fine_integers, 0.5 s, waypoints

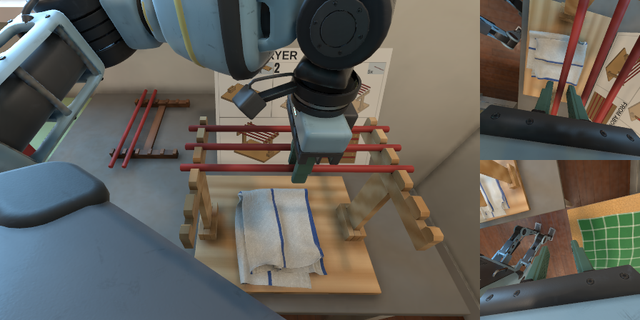R 402 -353 282, -1 21 -98, 51 -84 -18, 40. L 420 76 231, -1 1 -100, 86 51 0, 26. Base. Head 31 50. Camera 186 40 510, 55 33 -77, 52 -86 0
40199,-35283,28233,-28305,-7765,-680,3990,41968,7633,23111,-15536,-27206,-20,2566,0,0,0,5412,8742

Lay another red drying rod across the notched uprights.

40196,-35282,28190,-28437,-7804,-667,3990,43286,12598,28933,-15549,-27284,52,2566,-3,5,-5,5408,8742
